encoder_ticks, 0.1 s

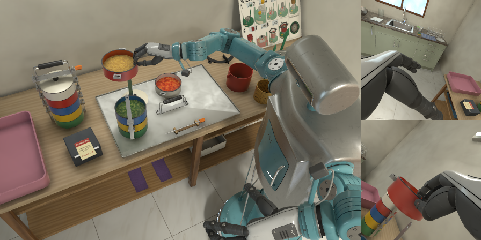R joints 67 68 -40 126 21 -72 62, 582 -357 358, 67 -16 -73, 71 -16 68, 0, tips 19 50 117, 22 62 124, 4 62 128. L joints 31 112 23 112 113 -62 92, 436 317 545, 44 -72 -54, -82 -57 10, 96, tips 15 12 123, 21 -106 124, 4 -106 125. Torso joints 272. Base. Camera 596 560 1137, -12 -62 -77, -99 15 4
2806,2820,1597,3481,2290,1224,2749,0,19,50,117,22,62,124,4,62,128,2397,3319,2308,3326,3337,1348,3094,96,15,12,123,21,-106,124,4,-106,125,272,0,0,2048

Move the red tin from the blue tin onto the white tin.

2833,2795,1582,3372,2271,1262,2720,0,21,67,106,21,48,119,4,50,124,2397,3318,2307,3327,3336,1348,3095,96,15,12,123,21,-106,124,4,-106,125,273,0,0,2048
